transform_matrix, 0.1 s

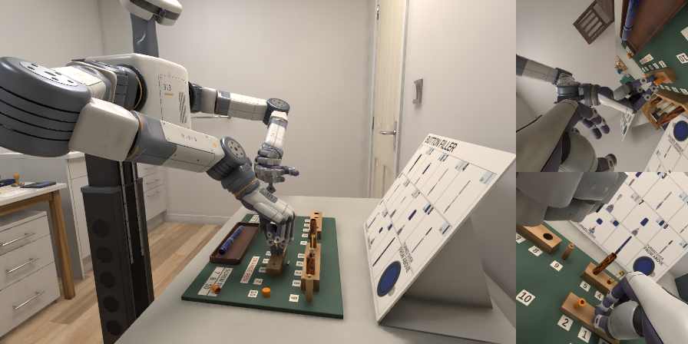R 469 -238 841, 0 0 -100, 100 0 0, 0, tips 15 41 125, 17 55 126, 6 43 69, -10 41 61, -22 40 55. L 477 -120 980, 77 -64 0, 64 77 0, 30, tips 15 -24 124, 24 -69 126, 6 -69 125, -10 -40 66, -22 -39 60. Base. Camera 570 -825 1121, -22 96 -18, 97 22 -3
right matrix: -0.001 1.000 -0.003 0.469 1.000 0.001 0.001 -0.238 0.001 -0.003 -1.000 0.841; gripper: 0.000; thumb: 0.015 0.041 0.125; index: 0.017 0.055 0.126; middle: 0.006 0.043 0.069; ring: -0.010 0.041 0.061; little: -0.022 0.040 0.055
left matrix: 0.004 0.644 0.765 0.477 0.002 0.765 -0.644 -0.120 -1.000 0.004 0.002 0.980; gripper: 0.030; thumb: 0.015 -0.024 0.124; index: 0.024 -0.069 0.126; middle: 0.006 -0.069 0.125; ring: -0.010 -0.040 0.066; little: -0.022 -0.039 0.060
base: 0.000 0.000 0.000

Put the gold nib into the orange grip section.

right matrix: -0.001 1.000 -0.003 0.469 1.000 0.001 0.001 -0.238 0.001 -0.003 -1.000 0.844; thumb: 0.016 0.048 0.123; index: 0.017 0.049 0.124; ring: -0.010 0.040 0.062; little: -0.021 0.040 0.055
left index: 0.024 -0.070 0.125; ring: -0.010 -0.040 0.065; little: -0.021 -0.039 0.060
